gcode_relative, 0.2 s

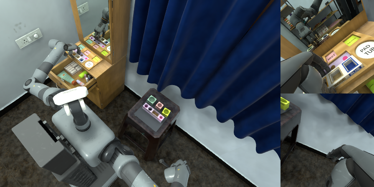R 338 -469 132, 0 0 -100, 97 -25 0, 96, tips 17 -13 122, 29 106 123, 6 107 125, -18 107 121. L 426 675 175, 9 0 -100, -99 -7 -9, 42, tips 17 -17 123, 26 -76 125, 6 -76 125, -13 -42 57. Base. Camera -47 -330 1365, 43 28 -86, 68 -72 11

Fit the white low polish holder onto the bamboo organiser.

T2 G91 G1 X0.0 Y0.0 Z0.0 A0.0 B0.0 C0.0 S48.5
T2 M100 (thumb) 0.0 1.3 0.0
T2 M100 (ring) 0.0 0.4 3.2
